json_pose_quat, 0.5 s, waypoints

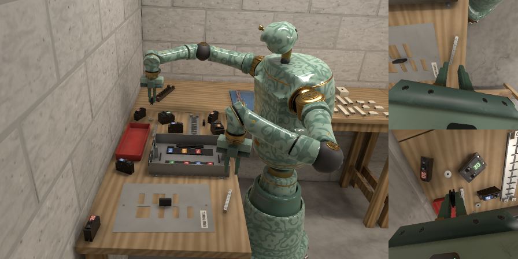R 612 -320 998, 2 3 -100, -97 24 -1, 11. L 406 352 1009, 0 -1 -100, -89 47 0, 24. Base. Camera 759 1234 1661, -21 -86 -47, -98 21 4
{"right": {"position": [0.612, -0.320, 0.998], "rotation": [0.015, -0.618, 0.786, 0.006], "gripper": 0.011}, "left": {"position": [0.406, 0.352, 1.009], "rotation": [0.003, 0.517, -0.856, 0.002], "gripper": 0.024}, "base": [0.000, 0.000, 0.000]}

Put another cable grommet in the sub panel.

{"right": {"position": [0.625, -0.125, 1.002], "rotation": [0.050, -0.624, 0.779, 0.038], "gripper": 0.000}, "left": {"position": [0.405, 0.352, 1.010], "rotation": [0.002, 0.518, -0.855, 0.003]}}
